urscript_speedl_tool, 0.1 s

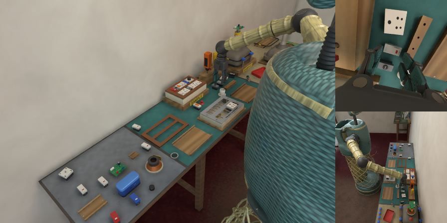R 307 873 1477, 0 100 1, 73 1 -68, 53. Camera 933, -3 61 79, 100 6 0

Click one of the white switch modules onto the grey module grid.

speedl(in_tool([0.000, 0.001, 0.049, 0.00, 0.00, 0.00]), a=5)
rq_move(134)
